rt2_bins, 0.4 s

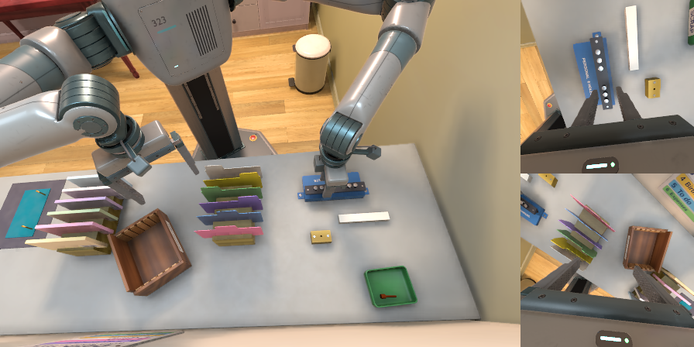R 468 -233 275, 0 0 -100, 0 -100 0, 128. L 616 138 81, 1 0 -100, 87 -49 0, 44. Base. Camera 823 -132 789, -44 16 -88, 51 85 -10

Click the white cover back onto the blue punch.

0 128 128 128 128 128 128 0 191 156 127 128 128 128 168 128 128 128
